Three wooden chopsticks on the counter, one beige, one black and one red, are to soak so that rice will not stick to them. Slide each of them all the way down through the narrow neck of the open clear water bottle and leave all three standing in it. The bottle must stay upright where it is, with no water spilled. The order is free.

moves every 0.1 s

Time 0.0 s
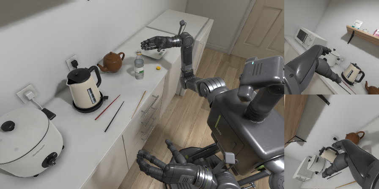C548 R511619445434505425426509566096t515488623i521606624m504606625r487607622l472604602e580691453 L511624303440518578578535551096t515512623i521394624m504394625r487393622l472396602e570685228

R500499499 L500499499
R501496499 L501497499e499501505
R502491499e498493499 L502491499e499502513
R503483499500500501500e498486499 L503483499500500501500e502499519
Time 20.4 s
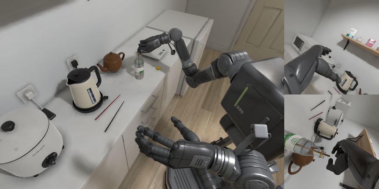C548 R495632463419537546451501413009t518530606i518564607m507544574r490540566l479539559e584670437 L511589303441519578578536551096t515512623i521394624m504394625r487393622l472396602e577662252

R520480487
R518484488
R511490493
hold
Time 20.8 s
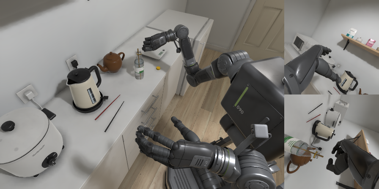C548 R502626459419536546451501413009t518530606i518564607m507544574r490540566l479539559e585669439 L511589303440518578578536551096t515512623i521394624m504394625r487393622l472396602e577662252

hold
hold
R492500488497503499500
R483500476494506499500
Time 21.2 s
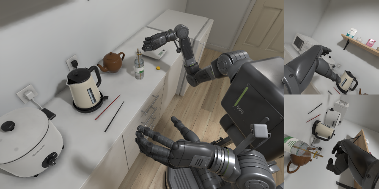C548 R501626458419537546450500413009t518530606i518564607m507544574r490540566l479539559e585669439 L511589303441519578578536551096t515512623i521394624m504394625r487393622l472396602e577662252

R473501463490509498500e481503489
R468502457488511497500e474503486
R464503452487513497500e468501484
R463503451487514497500e464500482
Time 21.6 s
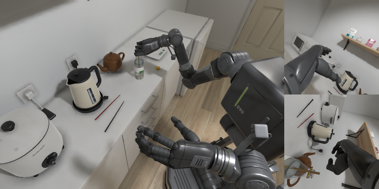C548 R490628444428547551439490422009t518530606i518564607m507544574r490540566l479539559e576670434 L511589303440519578578536551096t515512623i521394624m504394625r487393622l472396602e577662252

R461503449486514497500e459498478
R462502449485514497500e456497472
R462503449485513497500e455496465
R462502450486513497500e457495459
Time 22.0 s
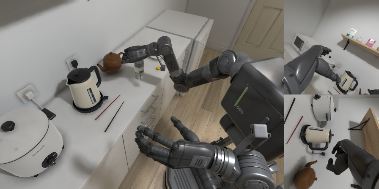C548 R476630425440560553425480437009t518530606i518564607m507544574r490540566l479539559e560669424 L511589303440519578578536551096t515512623i521394624m504394625r487393622l472396602e577662252

R462503450486513497500
R462502449486514497500
R462503449486514497500
R463502450486514497500 L501499499
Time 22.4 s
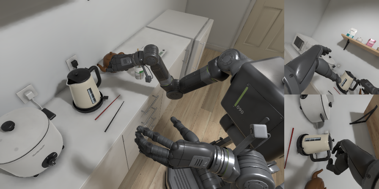C548 R462632406453572550414474457009t518530606i518564607m507544574r490540566l479539559e545665406 L510589303440519578578536551096t515512623i521394624m504394625r487393622l472396602e577662252

R464503451486514497500
R464504452486514497500e475480459
R466507456486514497500e478478476
R469512461485514497500e480477491
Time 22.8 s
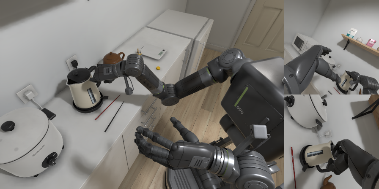C548 R448634387465583544406472479009t518530606i518564607m507544574r490540566l479539559e535657391 L510589302440519578578535551096t515512623i521394624m504394625r487393622l472396602e577662252

R474518469485514497500e485482495
R478524475484514497500e489486493
R483529482484514497500e494491497
R488533487484515497500e497495501
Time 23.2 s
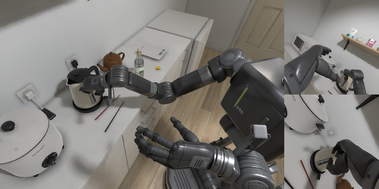C548 R440643376477592532403475502009t518530606i518564607m507544574r490540566l479539559e530651389 L510589303440518578578536551096t515512623i521394624m504394625r487393622l472396602e577662252

R492538494485515497500e501501500
R495541497485515497500e503505501
R496543499484514497500e504506502
R497543501485514497500e505506501
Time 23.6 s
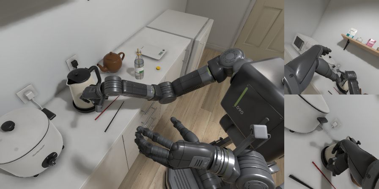C548 R437659374486598517405482526009t518530606i518564607m507544574r490540566l479539559e531652389 L510589303441519578578536551096t515512623i521394624m504394625r487393622l472396602e577662252

R497543501485514497500e504505503
R498543500485514497500e503504502
R498539500486513497500e502504500
R499533500488512497500e502503500
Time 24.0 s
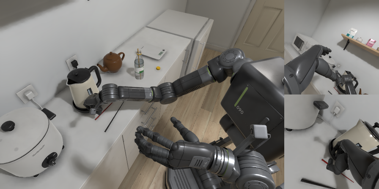C548 R436675373492600499411493545009t518530606i518564607m507544574r490540566l479539559e532654390 L510589303441519578578536551096t515512623i521394624m504394625r487393622l472396602e577662252

R500525500491509498500e500501502
R500518500494506499500e500500504
R500509500497503500500
hold
